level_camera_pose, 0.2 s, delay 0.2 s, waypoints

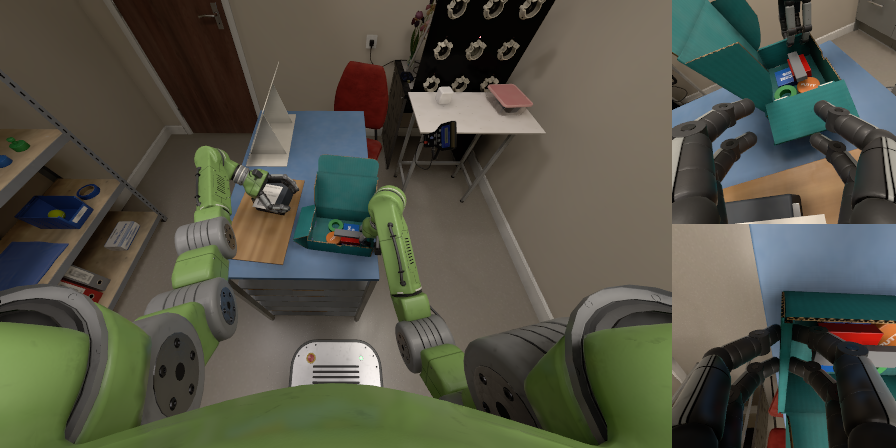R 126 676 372, 1 99 17, -100 0 7, 2, tips 19 -7 145, 18 11 146, -18 9 145, -18 -10 145. L -157 593 480, 84 51 -16, -33 27 -90, 55, tips 19 36 147, 18 -36 147, -18 -36 146, -18 36 147. Base. Head 0 57. Camera 1578, 0 84 54, 100 0 0
R532669343501599517400500507002t500500500i500500500m500500500r500500500 L461648370584551484467527410055t500500500i500500500m500500500r500500500 B500500500 E500500

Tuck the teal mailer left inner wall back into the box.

R531670343501599517400500507000t500531479i500457468m500460470r500541470 L461650367580557482450546426056i500499500 E498500
